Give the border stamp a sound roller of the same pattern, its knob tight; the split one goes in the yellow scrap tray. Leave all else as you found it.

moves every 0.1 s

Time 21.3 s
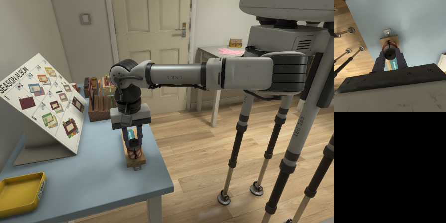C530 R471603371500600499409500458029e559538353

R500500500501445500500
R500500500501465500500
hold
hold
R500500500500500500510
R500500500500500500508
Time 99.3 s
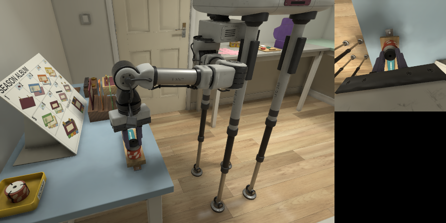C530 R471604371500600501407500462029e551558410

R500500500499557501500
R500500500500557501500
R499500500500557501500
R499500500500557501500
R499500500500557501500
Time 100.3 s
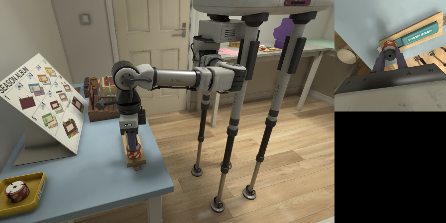C530 R471604371501600500500500600029e551560409

R500500500500557501500
R499500500500556501500
R499500500500556500500
R499500500500557500500
R500500500500557500500
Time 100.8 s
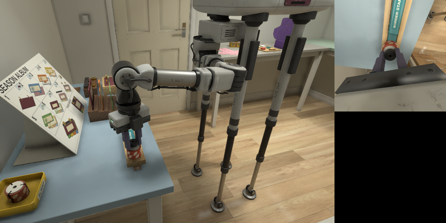C530 R471604371500600500583500556029e551560409

R500500500500557501500
R500500500500557501500
R500500500500557501500
R500500500499557500500
R500500500499557500500
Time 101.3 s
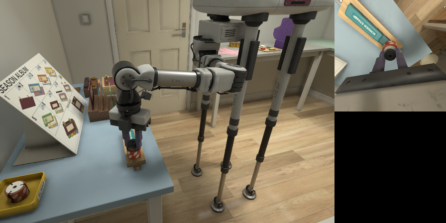C530 R471604371500600500593500463029e551561409

R500500500499556500500
R500500500500541500500
R500500500500521500500
hold
hold
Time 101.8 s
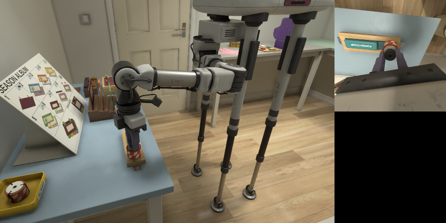C530 R471604371500600500558500419029e551561409

R500500500500499500510
R500500500500499500508
hold
hold
hold
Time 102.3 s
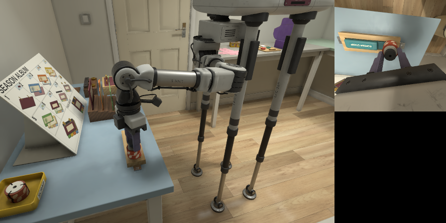C530 R471604371500600500559500419038e551561409

R500500500500485500500
R500500500500464500500e501504500
R500500500500448500500
R500500500500444500500
R500500500500443500500
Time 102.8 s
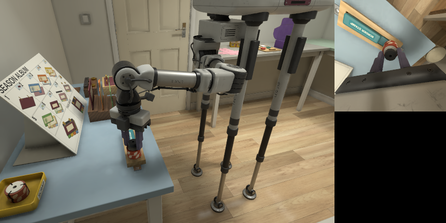C530 R471604371500600500594500466037e551561409

R500500500501443500500
R500500500501443500500
R500500500501443500500
R500500500500443499500
R500500500500443499500
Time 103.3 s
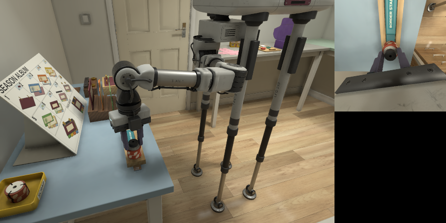C530 R471604371500600500580500559037e551560409

R500500500500443500500
R500500500500443500500e500501500
R500500500501444500500
R500500500501444500500
R500499500500443500500
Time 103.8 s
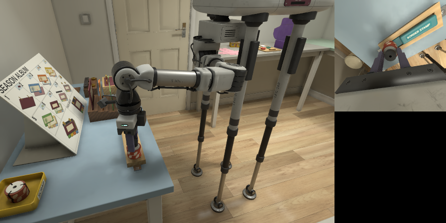C530 R471604371500600500506500600037e551560409

R500500500500443499500
R500500500500443499500
R500500500500443500500e499502499
R500500500500443500500
R500500500501443500500
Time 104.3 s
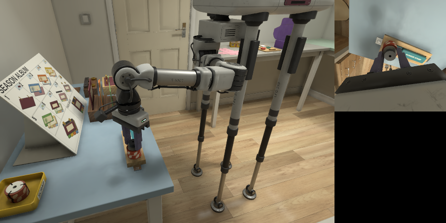C530 R471604371500600500415500553037e551560409

R500501500501443500500
R500500500500444500500
R500500500500444499500
R500499500500443499500
R500500500501443500500
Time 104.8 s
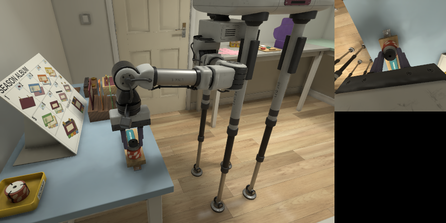C530 R471604371500600500409500459037e551558409

R500500500500443500500
R500500500500443500500
R500500501500444499500e499500500
R500500500501459500500
R500500500501480500500
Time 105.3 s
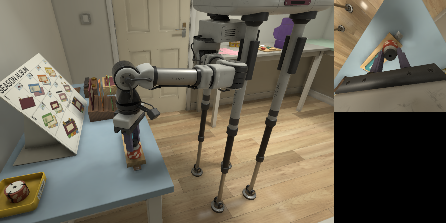C530 R471604371500600500476500403037e552558410

hold
hold
hold
R500500500500500500463
hold
hold
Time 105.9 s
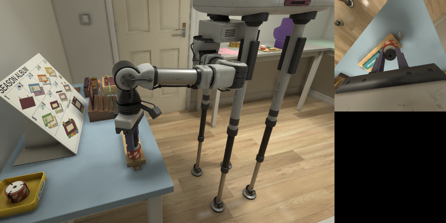C530 R471604371500600500481500402031e552558410

hold
hold
hold
R500500500500506500500
R500500500500526500500
R500500500499545500500
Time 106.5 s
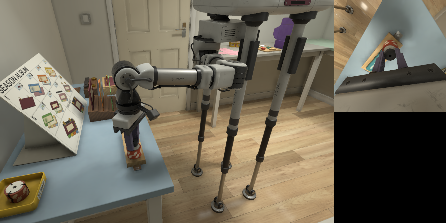C530 R471604371500600501460500408029e552558410

R500500500499555501500
R500500500500557501500
R500500500500557500500
R499501500499557500500
R500500500499557501500
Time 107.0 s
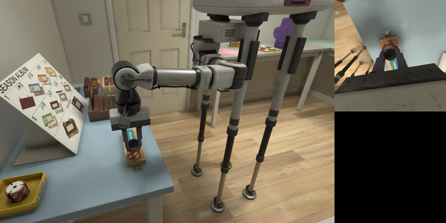C530 R471604371501600500402501481029e551558409

R500500500500557501500
R500500500500557501500
R499501500500557501500
R499501500500557501500
R499501500500557501500
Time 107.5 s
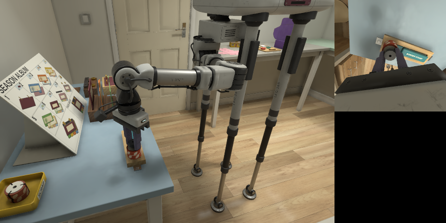C530 R471604371501600500429501571029e551559409

R499501500500557501500
R499500500500557501500
R500500500500557501500
R500500500501557501500
R500500500500556501500
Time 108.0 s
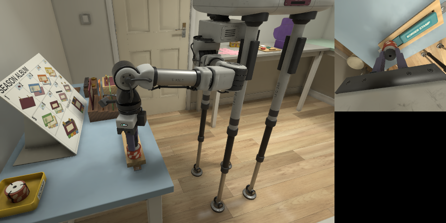C530 R471604371500600500519500598029e552559409

R499501500500556500500e500505500
R499500500500557500500
R499500500500557500500
R500500500500557501500
R500500500500557501500
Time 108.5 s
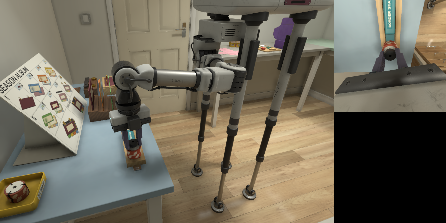C530 R471604371500600500592500539029e551561409

R500500500500557501500
R500500500500557500500
R500500500500557500500
R500500500500557500500
R500500500500558501500
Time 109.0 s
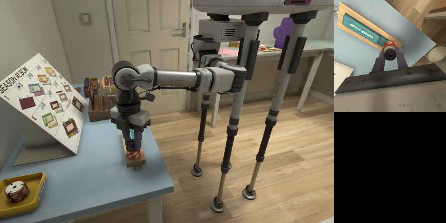C530 R471604371500600500589500455030e551561409

R500500500500552501500
R500501500500532500500
hold
hold
R500501500500508500500
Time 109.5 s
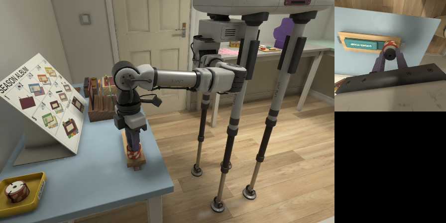C530 R471604371500600500559500419029e551561409

R500501500500513500500
R500500500500511500500
hold
hold
R500500500500501501540
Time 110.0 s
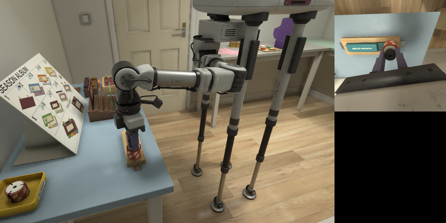C530 R471604371500600500549500413028e551561409

R500500500500501501540
R500500500500500500540
R500500500500500500540
R500500500500500500539
hold
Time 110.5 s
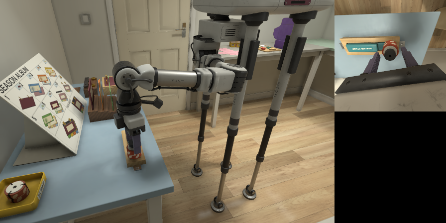C530 R471604371500600500549500413067e552561409

hold
hold
R500499500
R500493500
R500484501
R502472504
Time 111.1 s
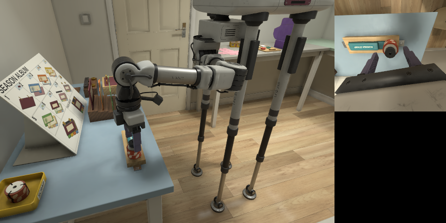C530 R471601371500600500549500413070e551559409

R505464509e505473504
R510462516e511471505
R513466521
R512475520
R509484515
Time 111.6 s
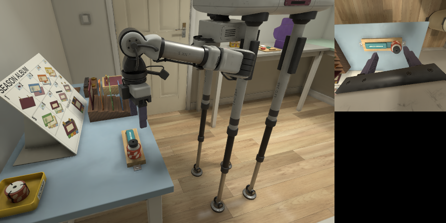C530 R476584380499600500549500413070e557549412

R505492508
hold
hold
hold
hold
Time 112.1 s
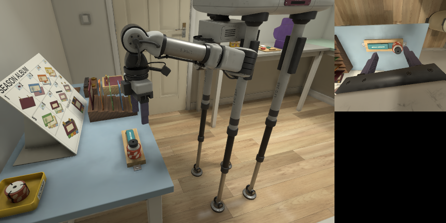C530 R477583381499600500549500413070e558548412

hold
hold
hold
hold
hold
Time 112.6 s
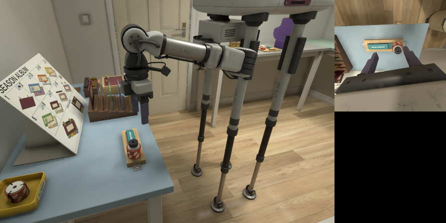C530 R477583381500600500549500413070e558548412

done
